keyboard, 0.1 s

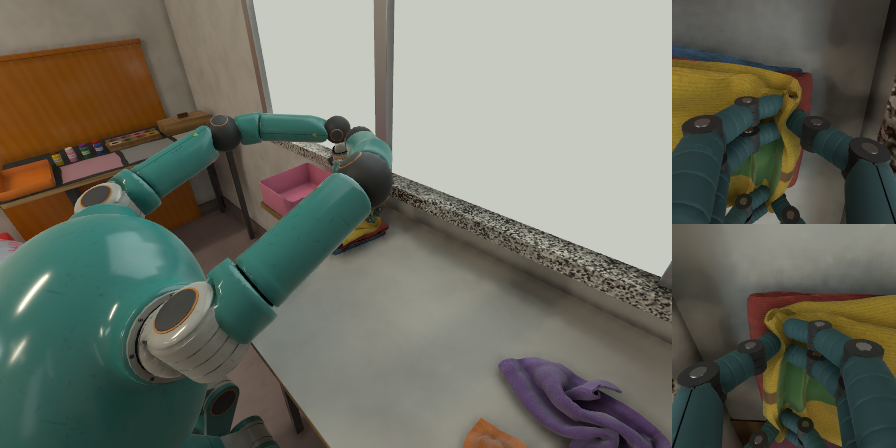R 64 528 814, 13 99 10, -83 16 -53, 1, tips 0 -11 144, 12 7 146, -12 7 146. L 15 527 907, 15 98 9, 82 -17 55, 0, tips 0 9 143, 12 -8 145, -12 -8 145. Base. Camera 598, -4 56 83, 100 8 0

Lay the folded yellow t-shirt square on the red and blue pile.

R> l1 z17 thumb 0 -1 0 index 0 2 0 middle 0 2 0 L> r1 z13 thumb 0 5 1 index 0 -4 1 middle 0 -4 1
